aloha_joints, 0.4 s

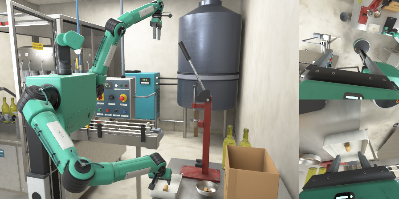R joints 52 23 -77 82 -99 51 -44, 584 39 83, 0 61 -79, -100 -1 -1, 57. L joints 156 -3 109 57 26 115 122, 425 522 867, 0 0 -100, 0 -100 0, 110. Torso joints 879. Camera 832 -1041 714, -28 95 -17, 96 28 0
[2.727, -0.051, 1.899, 0.997, 0.454, 2.008, 2.133, 1.00, 0.909, 0.399, -1.347, 1.428, -1.728, 0.899, -0.762, 0.52, 0.879]

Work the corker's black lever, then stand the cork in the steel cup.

[2.727, -0.051, 1.899, 0.997, 0.454, 2.008, 2.133, 1.00, 0.873, 0.316, -1.359, 1.290, -1.725, 0.857, -0.826, 0.42, 0.879]
